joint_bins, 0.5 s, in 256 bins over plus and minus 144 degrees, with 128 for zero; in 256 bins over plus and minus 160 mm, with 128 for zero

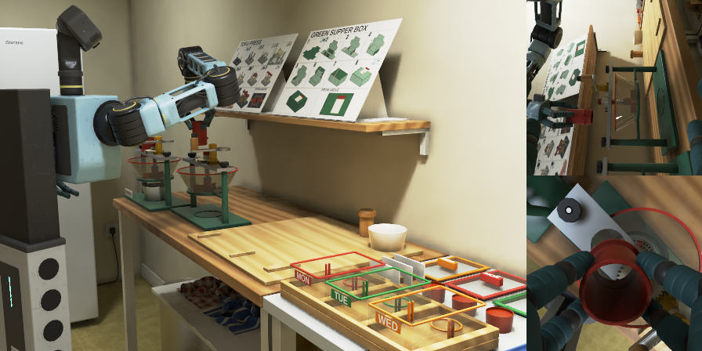R joints 110 25 -82 90 -79 98 -47, 482 -47 310, 18 7 -98, 41 -91 1, 27, tips 19 -21 131, 19 23 131, -19 23 131, -19 -22 131. L joints 71 130 -128 131 -13 76 40, 165 237 154, 21 -98 3, 3 -3 -100, 112, tips 19 66 131, 19 -66 131, -19 -66 131, -19 66 131. Torso joints 715. Base. Camera -824 -1454 448, 75 65 -16, 65 -76 -1

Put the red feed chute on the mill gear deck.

125 128 126 130 126 125 129 29 128 126 129 128 131 129 128 131 130 128 126 129 128 128 128 128 128 128 128 255 128 128 128 128 128 128 128 128 128 128 128 128 128 128 128 128
